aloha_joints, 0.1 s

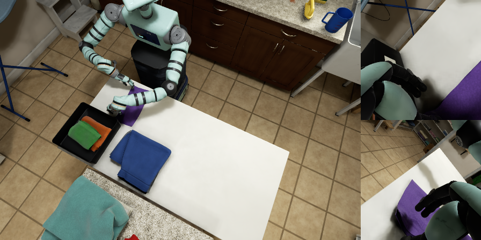R joints 59 40 -44 116 100 -76 0, 420 11 839, 2 18 -98, -5 98 18, 41, tips 13 13 104, 18 66 106, 3 66 105. L joints 81 33 -48 68 108 -86 -14, 624 46 840, 5 12 -99, -15 98 11, 40, tips 13 -13 105, 18 -66 106, 4 -66 106. Torso joints 158. Base. Camera 912 630 2014, -34 -16 -93, -45 89 1
[1.406, 0.577, -0.842, 1.187, 1.889, -1.509, -0.243, 0.50, 0.013, -0.013, 0.105, 0.018, -0.066, 0.106, 0.004, -0.066, 0.106, 1.026, 0.697, -0.768, 2.033, 1.742, -1.321, 0.000, 0.51, 0.013, 0.013, 0.104, 0.018, 0.066, 0.106, 0.003, 0.066, 0.105, 0.158, 0.000, 0.000, 0.000]

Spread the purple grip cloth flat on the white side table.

[1.404, 0.633, -0.824, 1.288, 1.902, -1.491, -0.124, 0.67, 0.013, -0.006, 0.105, 0.018, -0.073, 0.106, 0.004, -0.073, 0.106, 1.057, 0.758, -0.745, 2.097, 1.725, -1.320, 0.161, 0.68, 0.013, 0.006, 0.104, 0.018, 0.073, 0.106, 0.003, 0.073, 0.105, 0.158, 0.000, 0.000, 0.000]
